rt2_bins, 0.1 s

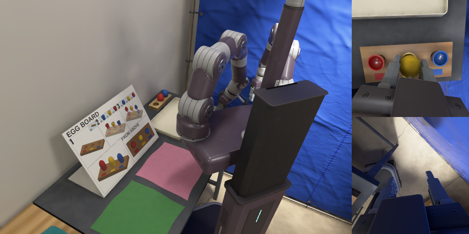R 408 -433 70, -1 1 -100, 1 -100 -1, 62. L 318 -112 107, 31 15 -94, 44 -90 1, 41. Base. Camera -586 575 864, 73 -35 -59, -40 -92 5

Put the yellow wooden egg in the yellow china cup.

0 128 128 128 128 128 128 86 128 128 124 128 128 128 161 128 128 128
